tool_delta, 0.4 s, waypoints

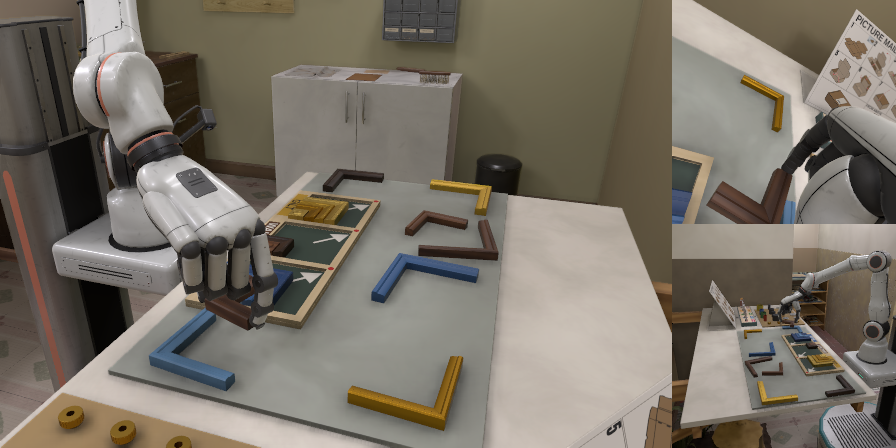R -133 381 583, 2 100 -1, 79 -2 -61, 48, tips 22 18 176, 22 113 178, 9 62 90, -14 58 81, -31 59 73. Base. Camera 472, 0 42 91, 100 0 0

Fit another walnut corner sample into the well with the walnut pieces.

R530484501501498533486t501516499i501486499m500501499r499503498l500501499
